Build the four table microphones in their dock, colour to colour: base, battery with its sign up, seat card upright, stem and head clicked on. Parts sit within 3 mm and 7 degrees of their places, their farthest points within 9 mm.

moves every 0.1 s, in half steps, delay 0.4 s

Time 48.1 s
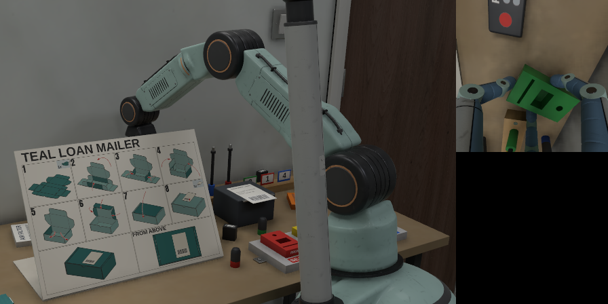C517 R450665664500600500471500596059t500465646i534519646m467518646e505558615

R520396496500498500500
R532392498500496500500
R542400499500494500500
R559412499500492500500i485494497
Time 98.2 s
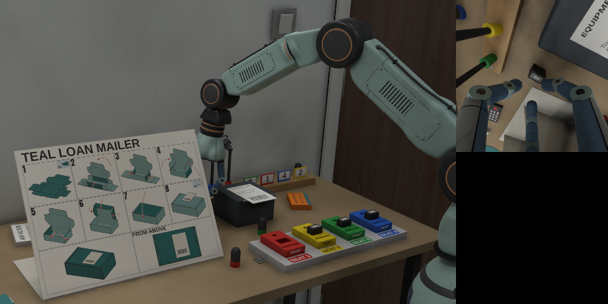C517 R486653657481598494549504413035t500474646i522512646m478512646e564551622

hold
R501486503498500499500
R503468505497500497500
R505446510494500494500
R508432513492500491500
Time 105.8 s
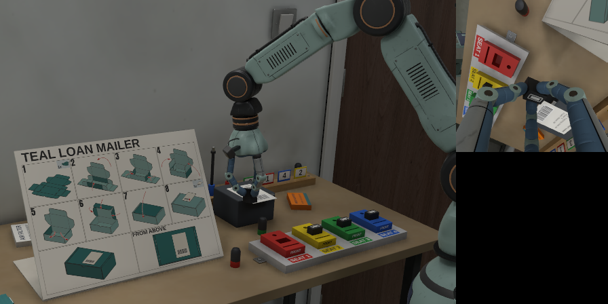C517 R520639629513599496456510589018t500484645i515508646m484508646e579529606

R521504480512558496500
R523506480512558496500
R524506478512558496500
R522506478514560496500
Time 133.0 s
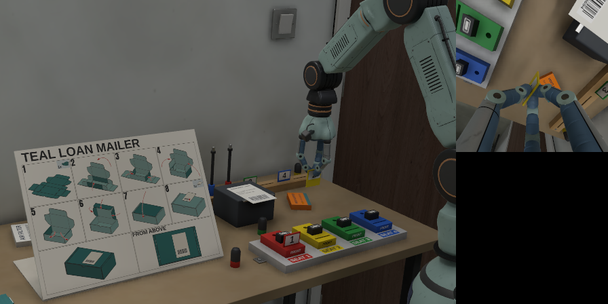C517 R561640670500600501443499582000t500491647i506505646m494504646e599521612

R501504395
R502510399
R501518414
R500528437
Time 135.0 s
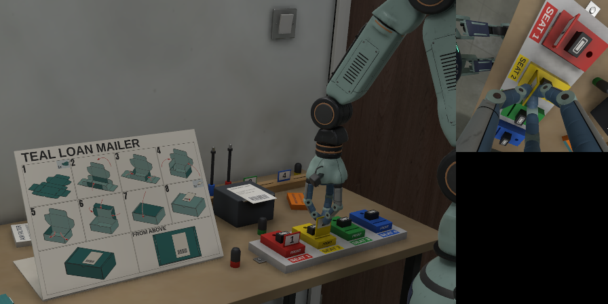C517 R562651622501600496442504581000t500491647i506504646m494504646e602517599

hold
hold
R500506500
R500512500
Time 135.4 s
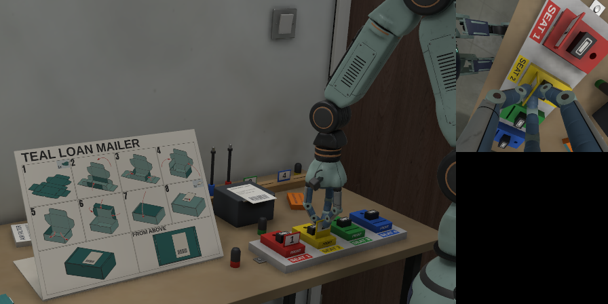C517 R562653622502600496441504581000t500491647i506504646m494504646e601518600

R500514500
R500512500
R500508500
R500506500t499518490m514486488
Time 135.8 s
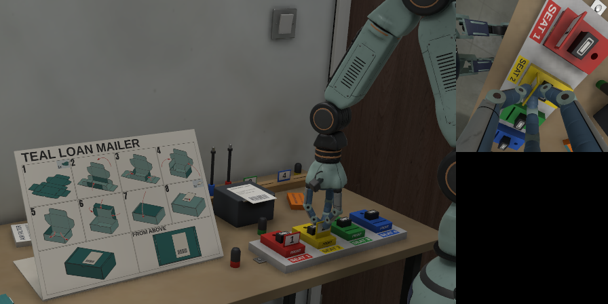C517 R562654622502600496441504581000t500491647i506504646m494504646e600518601

Rt499518490i485485488
R500502500t499513492i488490491m511490491
Rt500505497i496496497m504496497
Rt500499500i501501500m499501500
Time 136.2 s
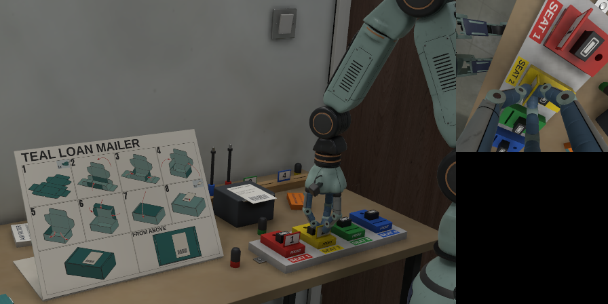C517 R562656622502600496441504581000t500491647i506504646m494504646e598519602

Rt500497500i503502500m497502500
Rt500495500i504502500m496502500
Rt500494499i507503500m493503500
Rt500496500
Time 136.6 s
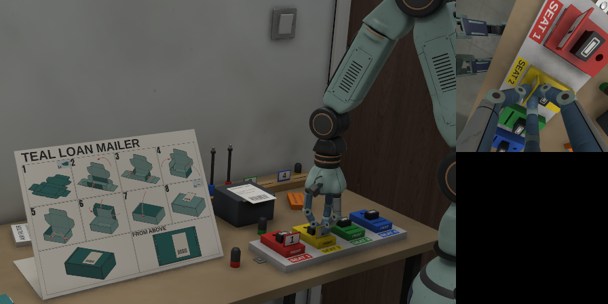C517 R562657622502600496441504581002t500490647i507505646m493505646e598519602

Rt500499500i504501501m496501500
R500498500
R500484500
R499470502t500495500i504502500m496503500
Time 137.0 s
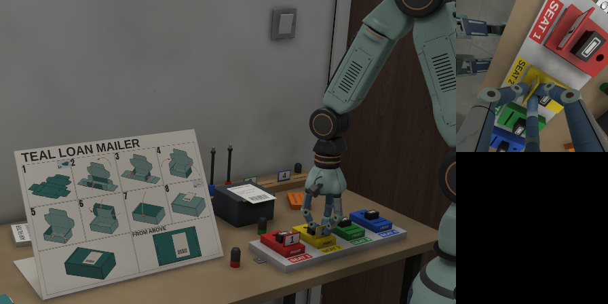C517 R562657622502600496441504581015t500484646i512508646m488508646e598519602

R501458504
R498452512
R496456530
R493464553
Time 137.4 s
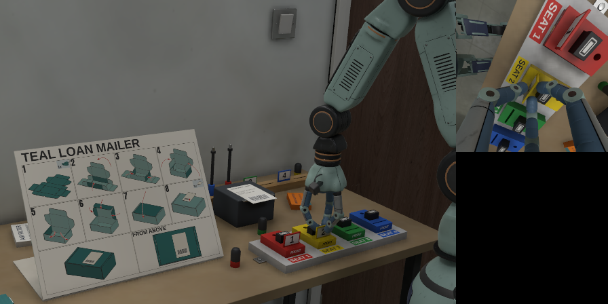C517 R562653622502600496441504581018t500483647i515508647m485508646e600518600

R490472577
R488478595
R488484606502502501500
R488490608
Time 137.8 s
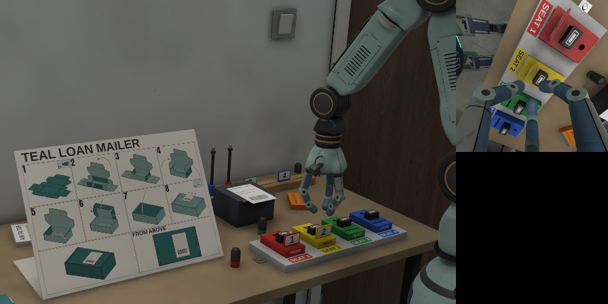C517 R561644629501600496441504581026t500479647i518510647m482511646e606516598

R488494608
R488496608504500501500
R488498608
R486498605
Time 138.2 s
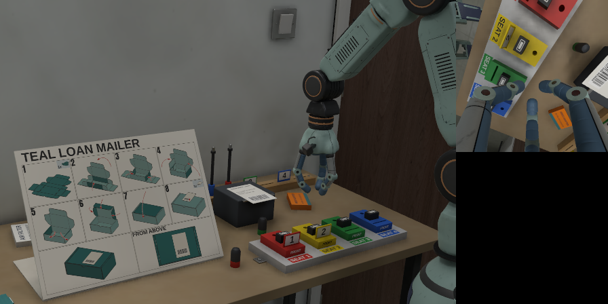C517 R559640651501600496442504581026t500479647i518510647m482511646e601519606

R485500609
R486502607504500499500
R486504607
R486506605504502501500
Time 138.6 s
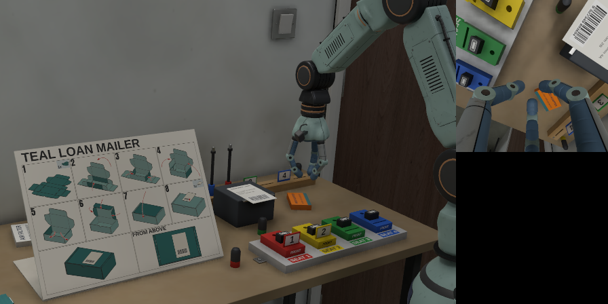C517 R556639675501600497442503581026t500479647i518510647m482511646e595526619

R486510607
R484512606
R481516603
R481522597504500501500
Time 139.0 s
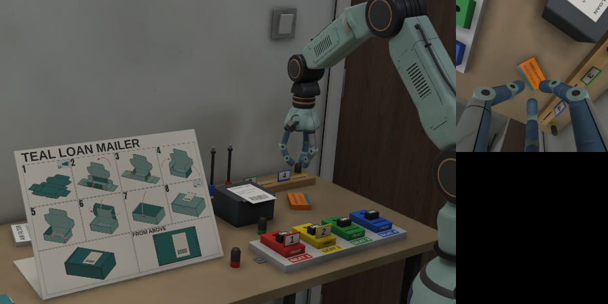C517 R553640698501600498442502582026t500479647i518510647m482511646e590536633

R484528575
R486530550
R491530527
R497528509
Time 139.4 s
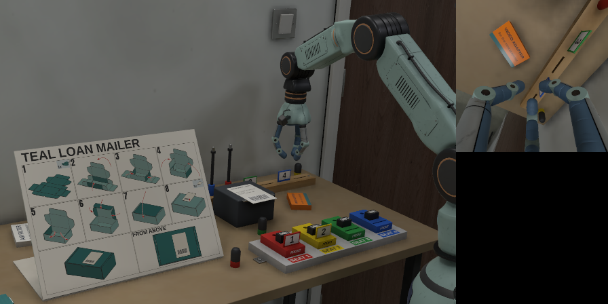C517 R549643721501600499442501582026t500479647i518510647m482511646e587553649

R499516502
hold
hold
hold
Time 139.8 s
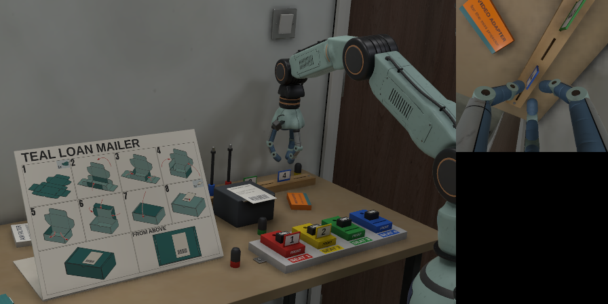C517 R547650728500600500442500582026t500479647i518510647m482511646e585562654

R498508499
R498518499
R500526500
R500528500
R500528500
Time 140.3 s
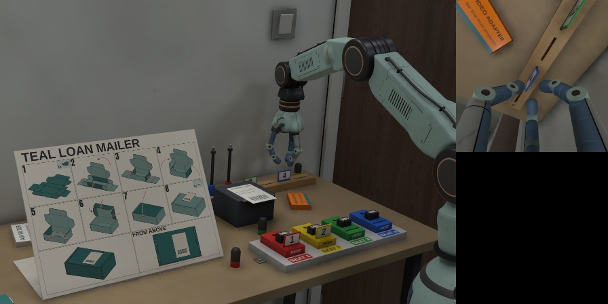C517 R547650728500600500442500582026t500479647i518510647m482511646e585563654

R501524498t500501500m500499500
R501518498t500505498i494497498m505497498
R498510499t500503500i498499500m502498500
Rt500505498i493496497m506496497
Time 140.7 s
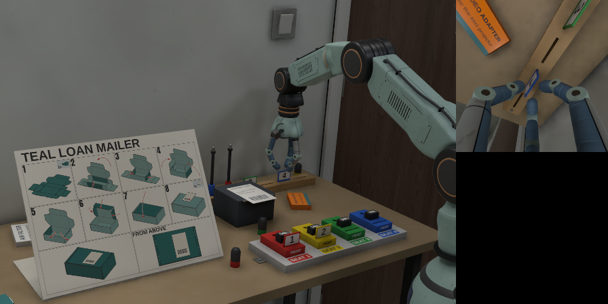C517 R547656728500600500443500582026t500479647i518510647m482511646e584565655

R500500500t500498501i501501501m499501501
Rt500504499i494497498m505497498
Rt500502501i499499502m501500502
Rt500503501i498499501
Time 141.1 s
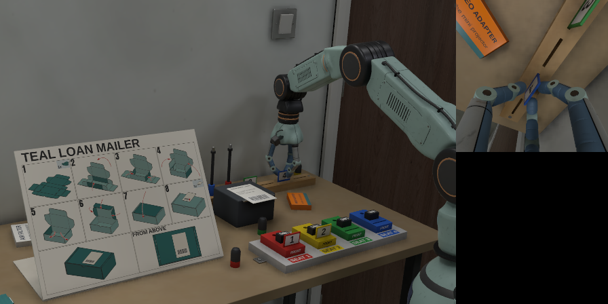C517 R547659728500600500443500582019t500482646i515509646m485509646e584566656

Rt500503501i498499501m501499502
Rt500504500i496498500m503498500
Rt500505500i496498500m504497500
Rt500505500i496497500m505497500
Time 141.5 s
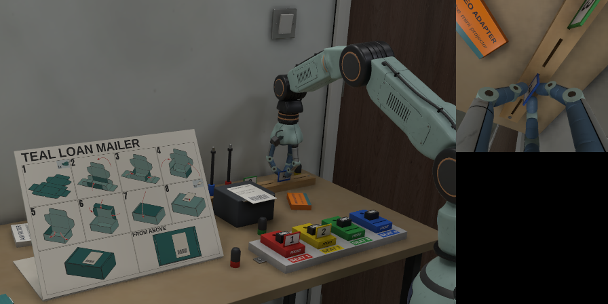C517 R547659728500600500443500582012t500485646i512507646m488507646e584566656

Rt500499500i500499500
Rm506497499
R500502500t500505497i495497497m505497497
Rt500513495i487492493m511493492
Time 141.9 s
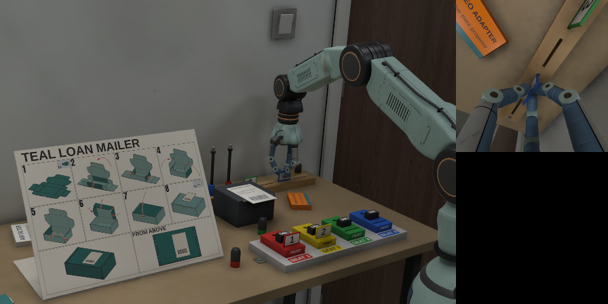C517 R547659728500600500443500582006t500489647i509506647m490506647e584566656

Rt500518491i481489487m517489487
R500498500t500518491i480488486m519488486
R500488500i481488486
R500474500m518488486
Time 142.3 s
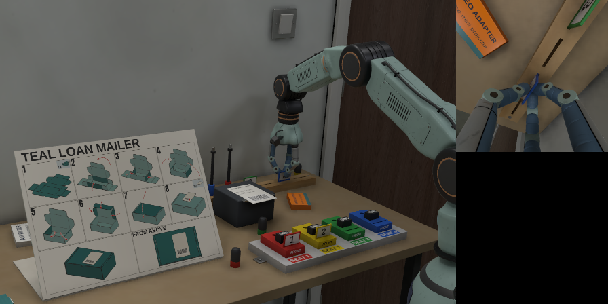C517 R547659728500600500443500582003t500489647i508505646m494505647e584566656

R503460499
R508454496
R521458486
R537466476
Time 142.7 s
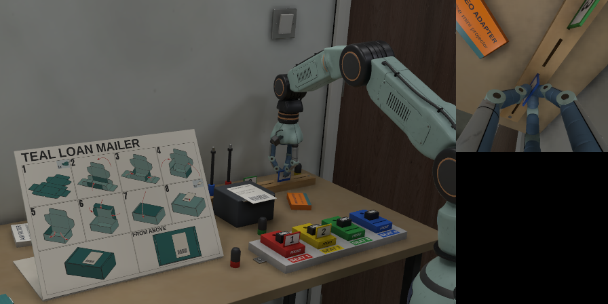C517 R547658728500600500443500582000t500491647i506505646m495505646e584565655

R559472467
R577480458
R589488454
R592494452498500499500
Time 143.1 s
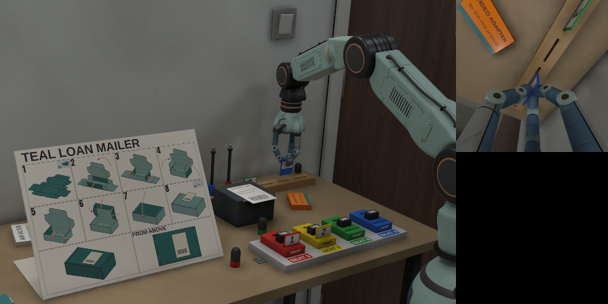C517 R550649726500600500443500582000t500491647i506505646m495505646e587556651

R593496453
R593498453
R593498453
R593498453
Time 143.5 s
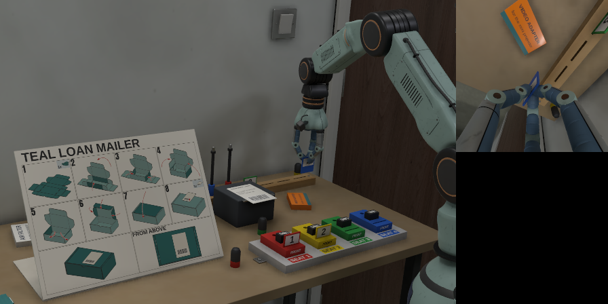C517 R567645716500600501443499582000t500491647i506505646m495505646e596541643

R592500452
R592500452
R584498456
R574498461
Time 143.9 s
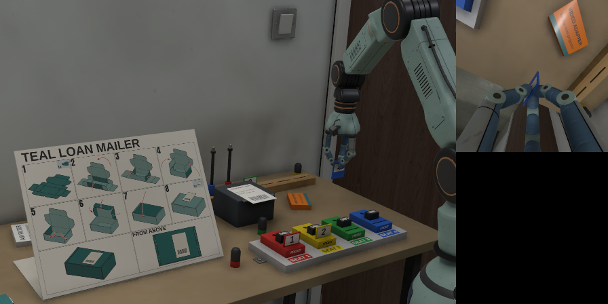C517 R588645706500600500443499582000t500491647i506505646m495505646e604532636

R556500472
R537500483
R518500491
hold
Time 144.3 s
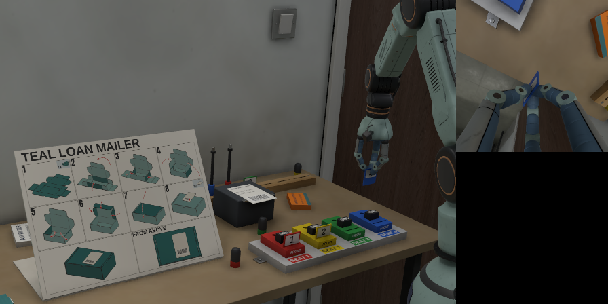C517 R607645696500600500443499582000t500491647i506505646m495505646e611526629

hold
hold
B501501500
B502505500
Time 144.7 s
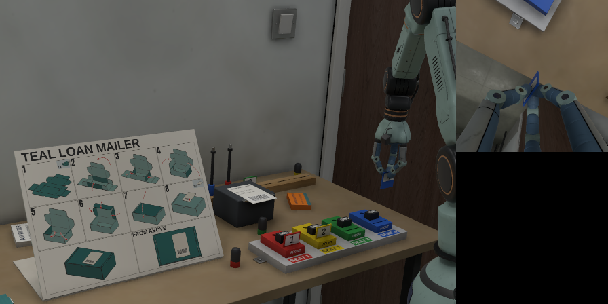C517 R614645693500600500443500582000t500491647i506505646m495505646e612525628

B505511500
B507517500
B510522500
B512526500
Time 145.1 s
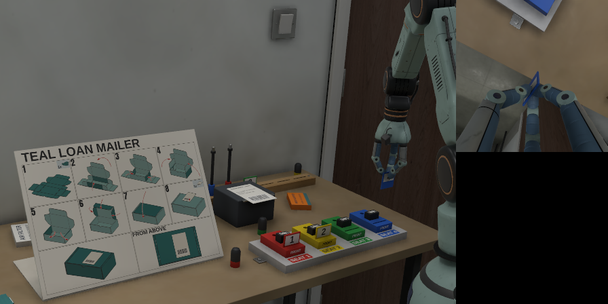C517 R614645693500600500443500582000t500491647i506505646m495505646e612525627

B513530500
B514533501
B515534501
B516536500
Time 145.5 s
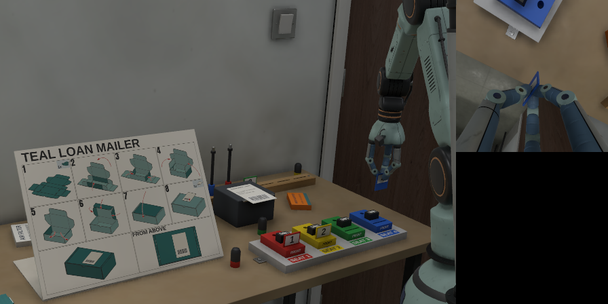C517 R607645687500600500443500582000t500491647i506505646m495505646e604525622

B516536500
B515534500
B514532500
B513529500
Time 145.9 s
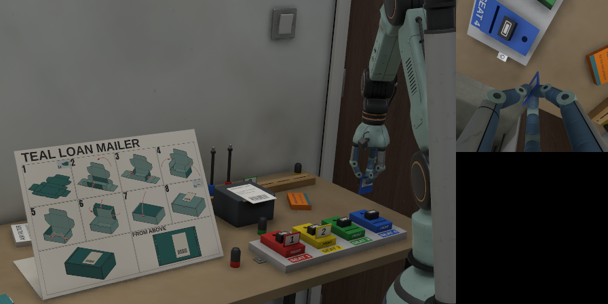C517 R594645678500600500443500582000t500491647i506505646m495505646e590525612

B512526501
B510522501
B507517500
B505511500
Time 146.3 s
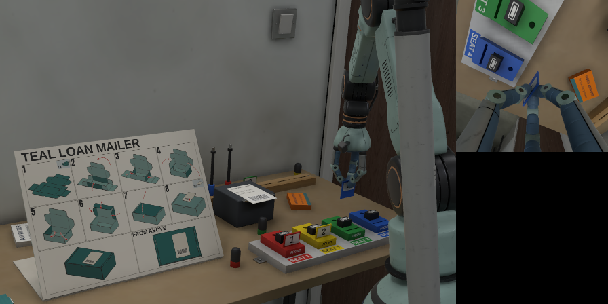C517 R580645668500600500443500582000t500491647i506505646m495505646e578525602

B502505500
hold
hold
hold
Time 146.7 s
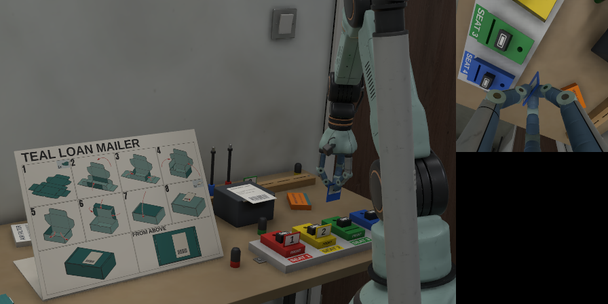C517 R572645662500600500442500582000t500491647i506505646m495505646e571525597

hold
hold
hold
R515498494
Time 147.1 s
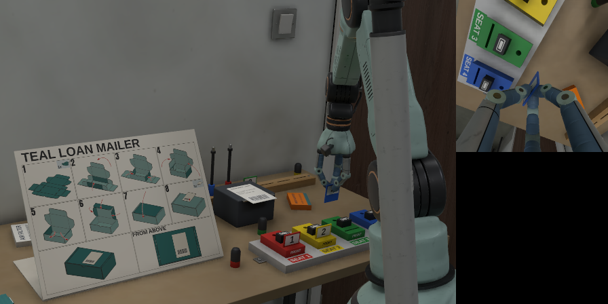C517 R572645662500600500442500582000t500491647i506505646m495505646e571525597

R529494489
R551488479
R573484471
R585482465
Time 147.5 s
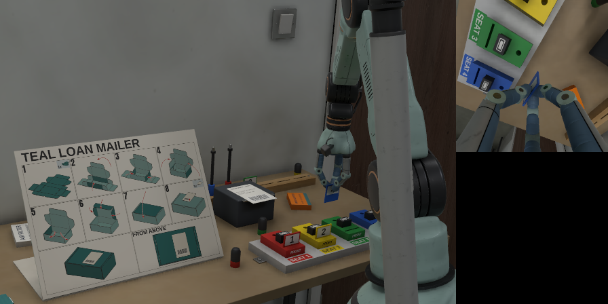C517 R572645662500600500442500582000t500491647i506505646m495505646e571524597

R588484464
R576494468498500499500
R559508475
R540524486
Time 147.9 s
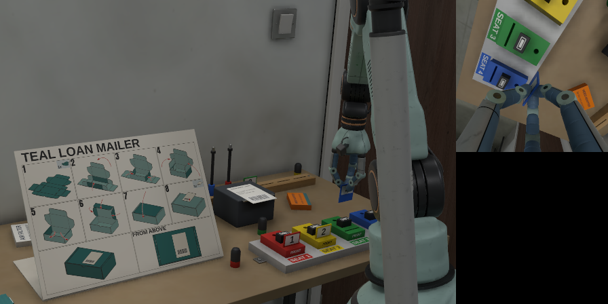C517 R585642657500600500442500582000t500491647i506505646m495505646e575521592

R524536491
R510538495500500500500
R503534499
R500520500
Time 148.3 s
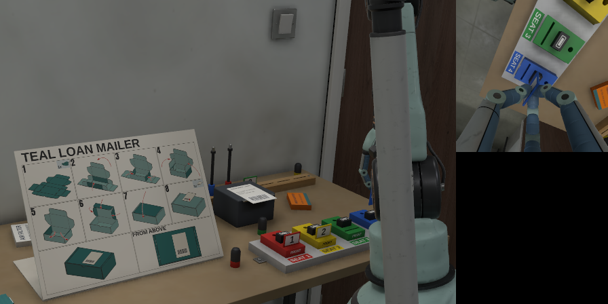C517 R600642651500600500442500582000t500491647i506505646m495505646e580520592

hold
hold
R496502501497500497500
R493504502495500496500
